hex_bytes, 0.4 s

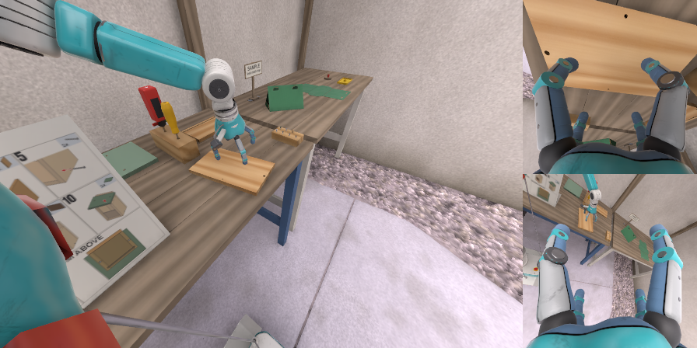R 452 -191 -7, -54 46 71, 82 6 57, 126, tips 0 -73 123, 72 0 123, 0 72 123, -72 0 123. L -82 313 465, 5 97 22, -86 16 -49, 108, tips 0 61 123, 61 0 123, 0 -61 123, -61 0 123. Base. Head 35 42. Camera 1244, 0 67 74, 100 0 0

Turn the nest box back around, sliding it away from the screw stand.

8008008008008008000008008008008008008008008008008008008007EF8B184665C8E731D254800800800800800800800800800800800800800800800800800
